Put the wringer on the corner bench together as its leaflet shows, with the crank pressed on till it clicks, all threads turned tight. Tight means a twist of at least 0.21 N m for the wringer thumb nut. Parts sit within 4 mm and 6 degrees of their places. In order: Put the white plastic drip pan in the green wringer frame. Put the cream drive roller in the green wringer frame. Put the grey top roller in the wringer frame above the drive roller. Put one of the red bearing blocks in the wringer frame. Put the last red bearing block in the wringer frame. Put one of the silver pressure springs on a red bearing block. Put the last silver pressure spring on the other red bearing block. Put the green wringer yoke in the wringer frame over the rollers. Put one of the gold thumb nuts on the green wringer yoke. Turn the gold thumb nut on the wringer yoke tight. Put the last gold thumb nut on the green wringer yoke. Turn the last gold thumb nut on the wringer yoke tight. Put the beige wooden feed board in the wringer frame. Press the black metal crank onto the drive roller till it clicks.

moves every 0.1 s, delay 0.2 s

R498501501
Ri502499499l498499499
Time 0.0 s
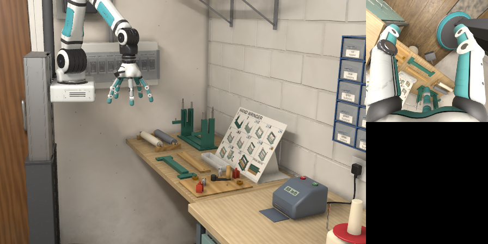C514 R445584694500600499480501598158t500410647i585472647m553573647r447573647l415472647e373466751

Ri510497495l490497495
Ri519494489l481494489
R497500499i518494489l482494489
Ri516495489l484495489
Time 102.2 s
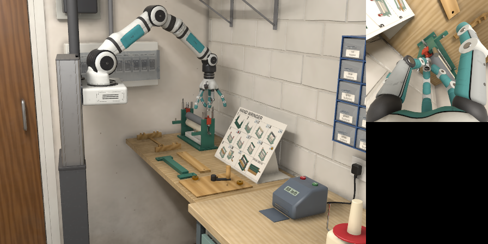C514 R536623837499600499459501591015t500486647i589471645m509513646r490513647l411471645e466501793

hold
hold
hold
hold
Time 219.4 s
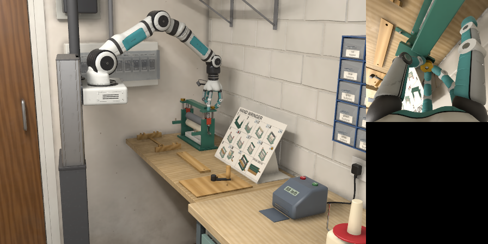C514 R543624841501600500600499498023t500482645i597469642m511517645r490518646l405469642e469507794

R499499498500489500500t500500499m499500499r499500499
R499499498500468500500t500499499i501499499m499500499r499500499
R499499498500453500500t500496499m501502499r497502499
R499499498500449500500t500496500i502499498m503502499
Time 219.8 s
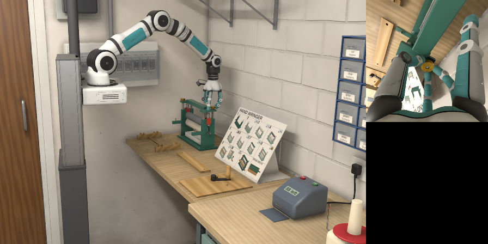C514 R543623841501600500600499509028t500480645i600468640m512519646r488520646l400468639e469506794

R499499499500449500500t500497500r498502500
R499498499500448500500m501500500
R499498499500448500500t500498502i515496488m502501502r498499501l487496490
R499499499500449499500t500501502i515495488m501499502r500497501
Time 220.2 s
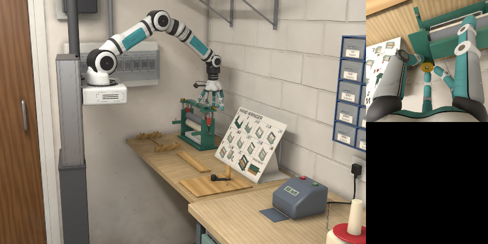C514 R543623841500600501564499577034t500476645i598468641m514521645r486522645l400468639e469506794

R499499498500452499500m500498501
R499499498499470500500t500504500m498497500r502497500
R499499498499490500500t500504500m498496500r503496500l499499499
Ri501500499m500495500
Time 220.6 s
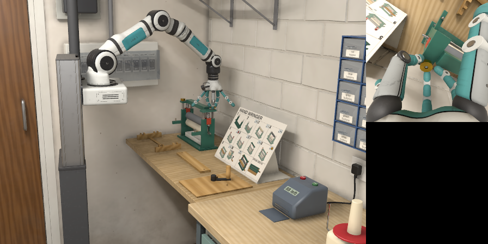C514 R543623841501600501496499600033t500477647i611464631m513522646r486520646l388464630e469506794

R499499499501504500500t500501500m503499501r500499500
R499499499501523500500t500512494i499501501m497492496r506492495l502500501
R499499498500542500500t500521487i496501503m491486491r511485490l505501504
R499499499500550500500i494502505m491486491r509484490l506502505
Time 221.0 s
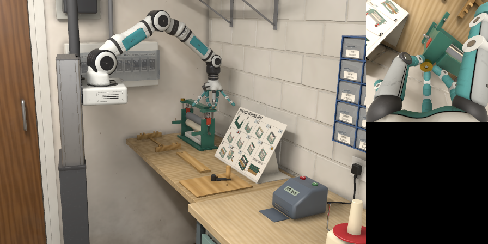C514 R543623841500600501500499600027t500479647i611464630m512518646r487518647l387463629e469506794

R499498499500551500500t500517490i493502505m492488492r508483490l506502505
R499498498501552500500i496502503m492489493l506502505
R499498498501552500500i498501501l506502505
R499498498500551500500r507482491l506502504
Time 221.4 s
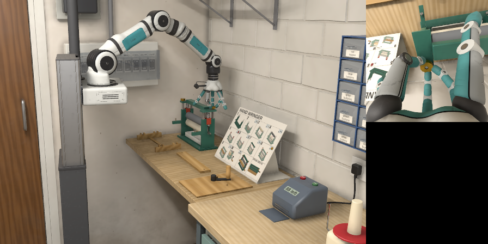C514 R543624841501600500569499572023t500482645i601467639m511516645r490519646l394465635e469506794

R499498498500551500500t500516491i502499499r508484491l506502504
R499498497501538500500t500508496i502500499m496495497r503492496l501500501
R498498497500518500500t500500499i501500499m499500500r500500499l496499497
Rt500499500m500501500r499500500
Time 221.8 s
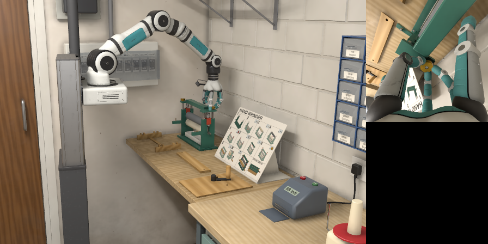C514 R543624842501600500600499505023t500482645i598468641m511516645r490519646l401468640e469506794

R498498498500499500500r499500500
R499498498500485500500t500499500m499500499r499500500
R499499498500464500500t500498500i502500499m500501499r498500500l499499499
R499499498500452500500t500494500i503499498m502504500r496503500l498499499
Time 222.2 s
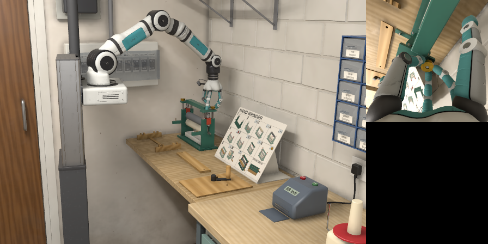C514 R543623841501600500600499499028t500480646i598468641m513518646r489521647l397466637e469506794

R499499498500449500500t500493500i507498495m504504500r496502500l495498496
R499499499499448500500i510497492m505504500l493498495
R499499499499448500500t500497501i510497492m502502501r498500500l494498495
R499499499500449500500t500502501i508497493m499498501r501497500l495499495
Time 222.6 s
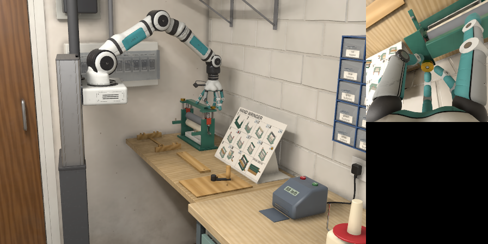C514 R543623841501600501576499566037t500474646i603467638m515522646r486523646l394465635e469506794

R499499499500449499500t500504501m496495501r502496500
R499499499500455499500t500505500i502499498m497496500r502496500
R499499499500475500500t500506500m497495500r502496500
R499499498500493500500t500503499m500497499r501498499
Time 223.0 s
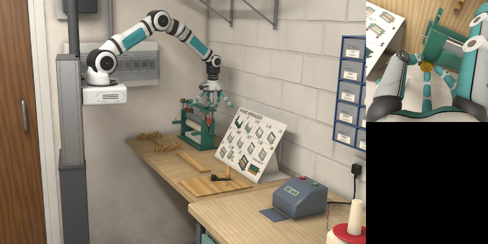C514 R543623841501600500507500600034t500475647i612464630m514521647r486520647l390464632e469506794

R499499498500499500500t500511494i499500501m496490495r506492495l498499498
Rt500519488i496501504m491484490r511485490l501500500
Ri493502506m492486492l504501503
R499498498500507500500i493502506m493488493l505502504
